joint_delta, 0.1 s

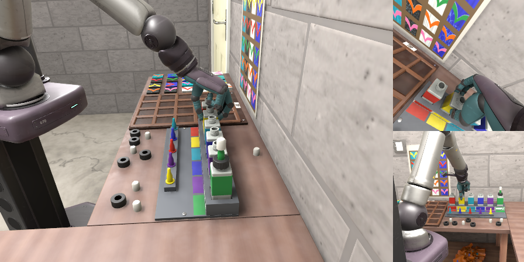R joints 6 30 14 99 13 15 -30, 606 94 79, 1 -1 -100, 92 38 1, 30, tips 15 21 124, 24 66 125, 7 66 124, -10 43 56, -22 42 51. Torso joints 594. Base. Camera 797 -510 370, -32 82 -47, 94 34 -4

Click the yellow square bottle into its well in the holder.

R502497502501500503500485t503533490i498485496m499487495r500499499l500500500 B500500500
